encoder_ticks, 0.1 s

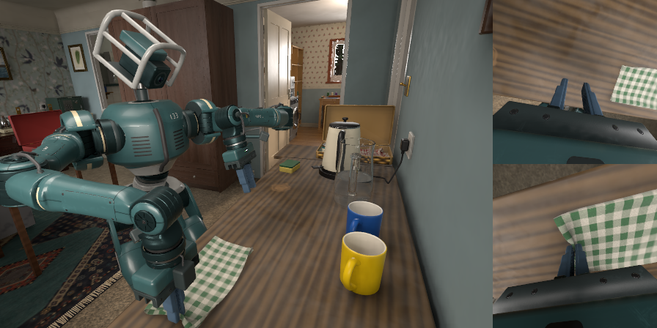R joints 89 27 -94 62 -88 85 10, 592 -195 13, 1 1 -100, -42 91 0, 5. L joints 93 37 -81 118 81 -102 103, 425 131 108, 25 11 -96, 41 -91 0, 28. Torso joints 324. Base. Camera 954 -315 413, -73 60 -32, 65 76 -4
3063,2357,976,2757,1041,3015,2163,5,3102,2466,1122,3385,2971,888,3217,28,324,0,0,2048

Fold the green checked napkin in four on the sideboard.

3061,2351,973,2759,1041,3017,2170,0,3102,2466,1122,3384,2971,888,3216,28,323,0,0,2048
